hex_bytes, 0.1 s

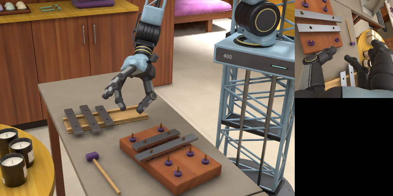R -50 549 1121, -19 62 -76, -85 -49 -19, 102, tips 0 -35 176, 30 90 178, 0 90 178, -30 13 178. Camera 682, 0 43 90, 100 0 0

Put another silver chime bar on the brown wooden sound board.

7568387B888486A777547800800800800800800800800800800800800
